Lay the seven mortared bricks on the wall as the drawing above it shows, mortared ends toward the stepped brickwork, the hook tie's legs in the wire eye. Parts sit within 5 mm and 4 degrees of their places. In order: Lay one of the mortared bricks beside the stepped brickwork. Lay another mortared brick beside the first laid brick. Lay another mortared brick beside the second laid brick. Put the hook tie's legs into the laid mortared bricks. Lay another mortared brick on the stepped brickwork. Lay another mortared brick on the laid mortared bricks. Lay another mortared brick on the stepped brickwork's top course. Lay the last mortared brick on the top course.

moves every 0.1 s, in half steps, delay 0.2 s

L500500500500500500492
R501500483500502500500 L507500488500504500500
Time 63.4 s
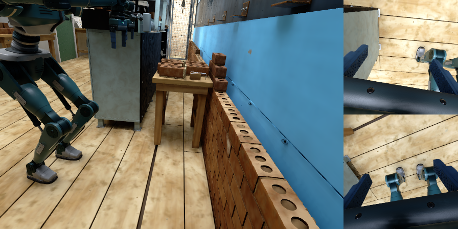C524 R435530520500600501480501402110e394484458 L425526637500600500480500402110e357464668

R500500459500506500500 L515500469500510500500e528534501
R500500442500508500500 L519500458500514500500e534520497
R499500435500510500500 L519500454500516500500e537472485
R497500434500510500500 L520498452500516500500e539436473
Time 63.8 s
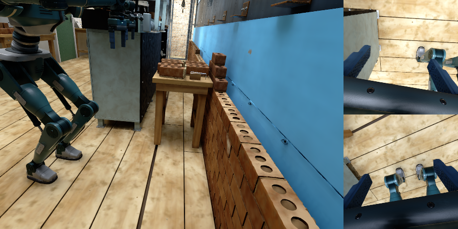C524 R435530513500600501477501403110e392484452 L427526632500600500473500404102e362468668

R495500429500512500500 L521498444500518500500
R486500403500516500500 L527496420499526497500
R476500375499520502500 L529496393499534497500
R466500363499524502500 L523496376500540500500
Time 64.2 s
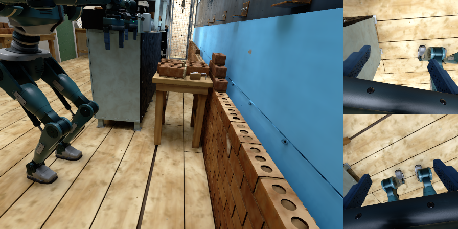C524 R433530496501600501468501405110e385485439 L432526618500600500459500409102e372454660

R458500366500524500500 L516498372500540500500
R448500375500524500500 L505498374498540499500
R441500380499524502500 L496498375498538499500
R434500388499524502500 L487498375499538497500e554490432
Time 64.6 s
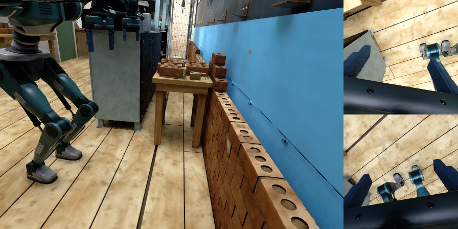C524 R424530467501600501451501413110e367485419 L435527591499600501434500425102e389443643

R428500397500524500500 L481498379499538497500e552504437
R432500413500522500500 L475498394498534499500e543506442
R440500430499518502500 L474498411500530500500e536506450
R452500450499514502500 L478498432500524500500e527506461
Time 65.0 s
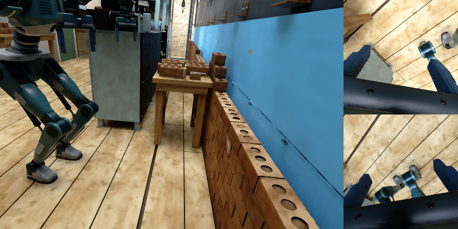C524 R409530445501600501437501423110e344485408 L430527566500600500416500446102e400442629

R463500465499512502500 L481498451498516499500e519512475
R478500480 L489500474498508499500e510512491
hold
hold
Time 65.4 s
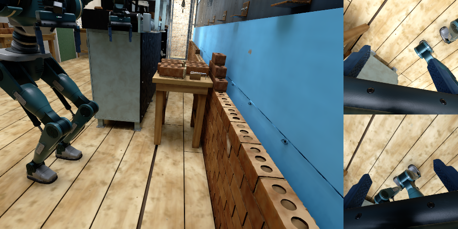C524 R401530437500600501430501428110e334484405 L426526555500600500410500457102e404445622

hold
hold
B504500500
B510499501
B517499502
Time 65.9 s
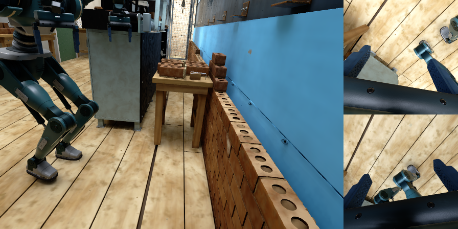C524 R401530437500600500431500428110e334484405 L426526555500600500410500457102e405445622

B524498503
B531498504
B538497505
B543497506
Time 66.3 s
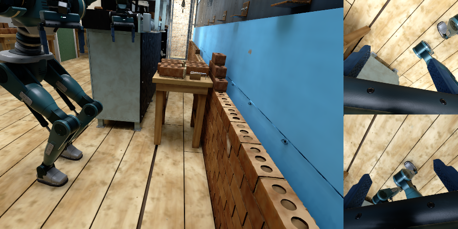C524 R410530435500600500431500428110e345484403 L434526553500600500410500457102e414445621

B549496506
B554496507
B558496508
B562496508
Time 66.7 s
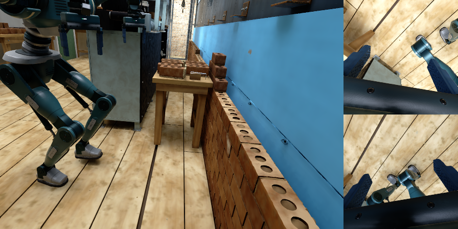C524 R430530431500600500432500426110e367484398 L453526550500600500411500455102e432445617

B566496508
B569495509
B570495509
B571495509
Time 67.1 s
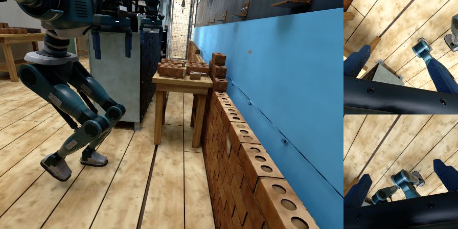C524 R460530427500600500434500425110e399484392 L479526546500600500412500453102e458445613

B572495509
B573495509
B572495509
B570495509
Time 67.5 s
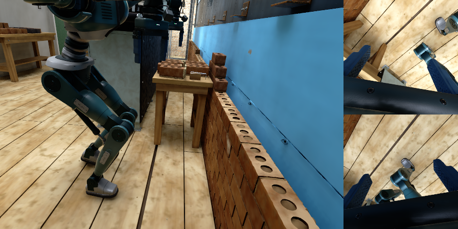C524 R493530423500600500436500423110e433484386 L509526543500600500413500450102e486445608

B568496509
B565496509
B562496508
B557496507
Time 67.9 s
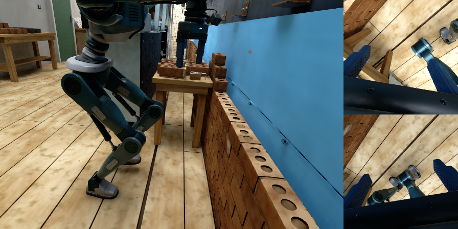C524 R526530420500600500438500421110e466484382 L538526540500600500415500448102e513445605

B553496506
B548496506
B542497506
B535498505
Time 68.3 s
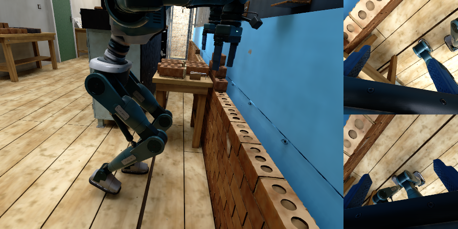C524 R552530418500600500440500420110e492484378 L562527539500600500416500446102e534445603

B529498504
B523498503
B516499502
B509499501
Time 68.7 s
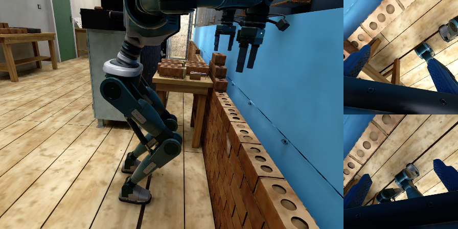C524 R568530418500600500441500419110e506484377 L576527538500600500416500445102e546445602

hold
hold
hold
hold
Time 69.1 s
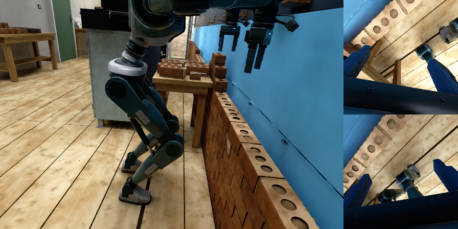C524 R571530417500600500441500419110e509484377 L579527538500600500417500445102e548445602

hold
L487504521500496500500
L472508542500490500500
L461512562500486500500
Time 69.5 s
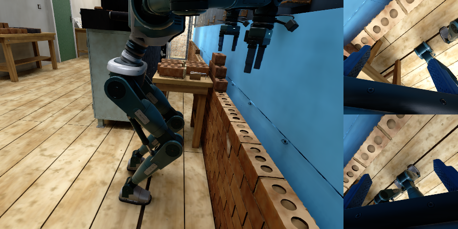C524 R571530417500600500441500419110e509484377 L578527539500600500417500444102e547445604

L453514576500484500500
L443518591500480500500
L434520602500478500500
L431518608499476502500e394568599
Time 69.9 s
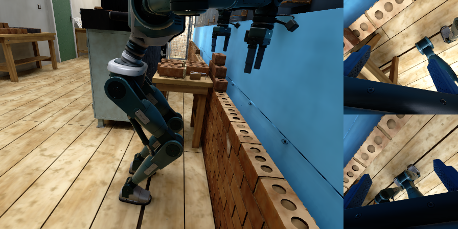C524 R571530417500600500441500419110e509484377 L568530556501600500425500434102e535447619

L432518606501476503500
L442516593501480503500
L451510577502484501500
L456508570502484501500
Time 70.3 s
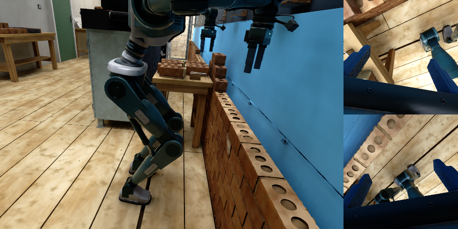C524 R571530417500600500441500419110e509484377 L555533578501600499437499423102e510466638

L452510573501484503500e404664506
L448512578501484503500e400644485
L441512586503480503500e389598476
L432514597503478503500e378564465
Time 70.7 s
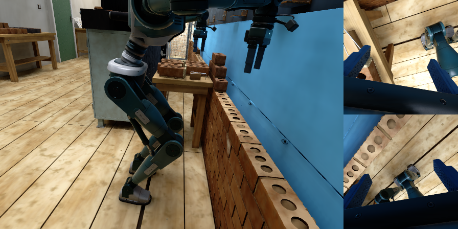C524 R571530417500600500441500419110e509484377 L545535593501600498446499416102e489499641

L423514607503476503500e375554452
L420514610503476503500e380536446
L419514607503476503500e393516445
L421516606503476503500e411508448
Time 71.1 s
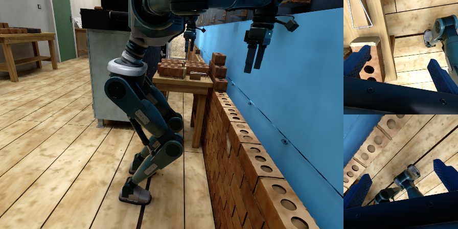C524 R571530417500600500441500419110e509484377 L531538614501600499461499408102e462512631

L426514599503478503500
L434512585502480501500
L445510570502484501500
L459508557502488501500
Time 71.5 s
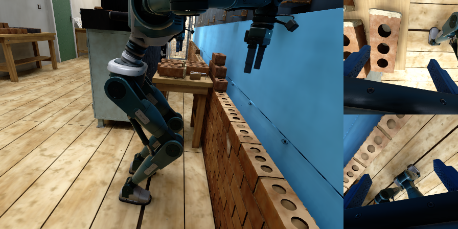C524 R571530417500600500441500419110e509484377 L516541634501600499476499403102e447514620

L472504541501492503500
L485502520
L495500507502498501500
hold
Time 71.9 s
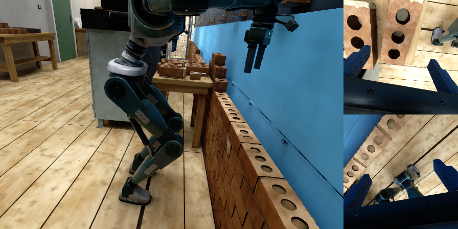C524 R571530417500600500441500419110e509484377 L510542643500600499483499402102e444514618

hold
R500502500 L500502500
R500512500e500512500 L500512500e500510500
R500528500e500528500 L500528500e500528500
R500544500e500540500 L500542500e500540500
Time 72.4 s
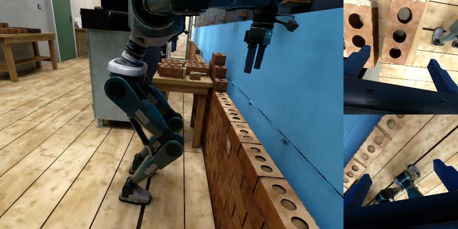C524 R571530417500600500441500419110e509485377 L510542643500600500483500401102e444515618

R500552500e500544500 L500552500e499544497
R500548500e500544500 L500548500e499542497
R500540500e500540500 L500540500e500540500
R500538500e500540500 L500538500e500540500
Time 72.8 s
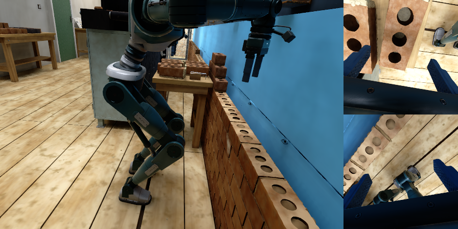C524 R571540417500600500441500419110e509494377 L510552643500600500483500401102e443524617

R500534500e500538500 L500534500e501538503
R500522500e502532501 L501522498e502532505
hold
R500500500
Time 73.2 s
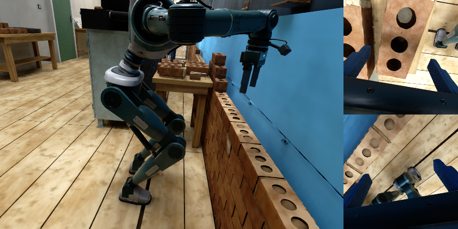C524 R571548417500600500441500419110e509502377 L510560643500600500483500401102e443532618

hold
hold
hold
Le496492500
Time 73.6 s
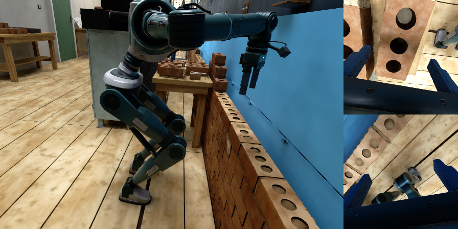C524 R571548417500600500441500419110e509502377 L510560643500600500483500401102e444532618

L499500502e490474504
Le484462506
Le487466505
hold
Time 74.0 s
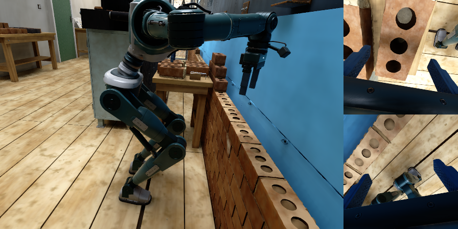C524 R571548417500600500441500419110e509502377 L510560643500600500483500401102e442527619

hold
L504522502501502498500e503520493
L507542503e506532490
L507546503500502500500e508528492
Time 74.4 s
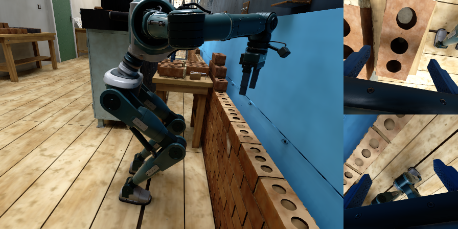C524 R571548417500600500441500419110e509502377 L510560643500600500483500402102e441527618

L506536502
L504520502500502500500
hold
hold
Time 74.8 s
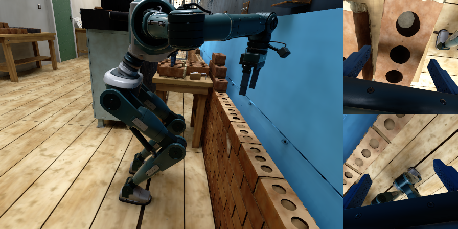C524 R571548417500600500441500419110e509502377 L511569644500600500481500402102e442531617

hold
L498510499e500510494
L498522499e503522488
L500530500e504530484
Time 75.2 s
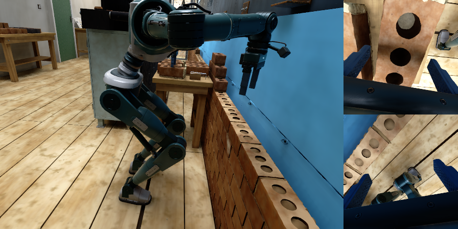C524 R571548417500600500441500419110e509502377 L511570644500600500481500402102e442531617

L500534500e504524486
L500534500
L500532500
L501524498
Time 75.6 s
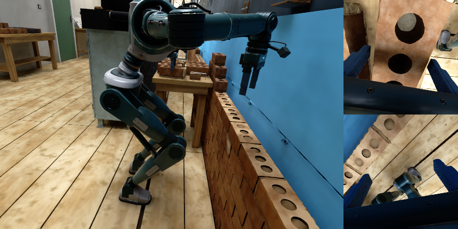C524 R571548417500600500441500419110e509502377 L511577644500600500481500402102e443536614

L500514500
L500506500
hold
hold
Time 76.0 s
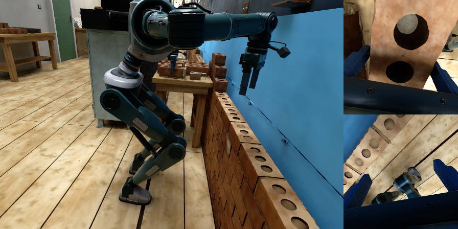C524 R571548417500600500441500419110e509502377 L511580644500600500481500402102e443537613

L500500500500500500468
hold
hold
hold
hold
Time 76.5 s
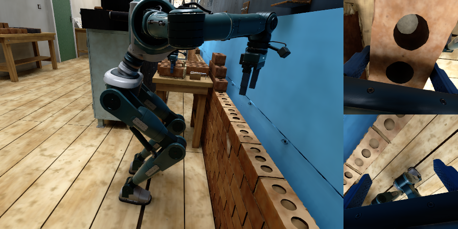C524 R571548417500600500441500419110e509502377 L511580644500600500481500402086e443537613

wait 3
L501482498500492500500
L502464496500484500500
L505442493500476500500
L509426489501472498500
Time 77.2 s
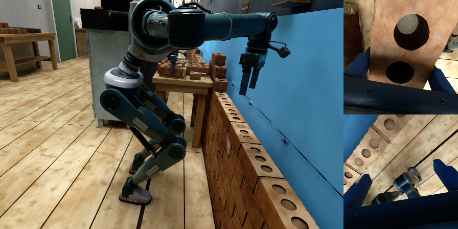C524 R571548418500600500441500419110e509502377 L511580644500600500485500401085e443537613

L516414478503464499500
L519408465503458499500e520484530
L526408452503454499500e521468539
L532412444500452500500e524454547
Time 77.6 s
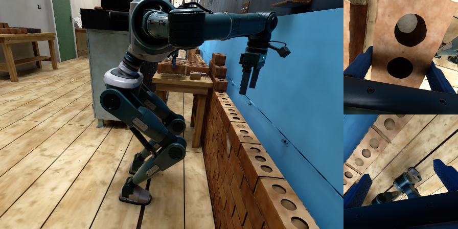C524 R571548418500600500441500419110e509502377 L513567640500600500510500401085e446537617

L541402437501452498500e536438558
L547416433503452499500e549442559
L556442428501452498500e568460554
L560466428498452499500e577472549
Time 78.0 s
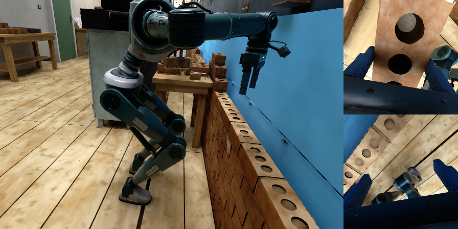C524 R571548418500600500441500419110e509502377 L520550627500600501546501411085e453526628

L563482427500454500500
L564496425501454498500
L562504424501454498500e585466535
L558508429499454497500e589466526
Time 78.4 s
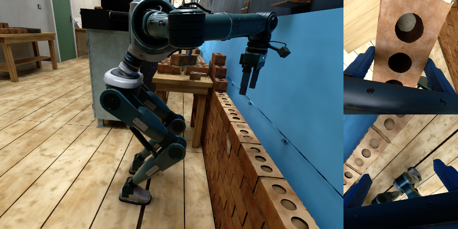C524 R571548418500600500441500419110e509502377 L532547612499600500575501434085e469519637

L551510439499460497500e581468518
L542510450501468498500e570466514
L535506463501474498500
L527500472499482497500
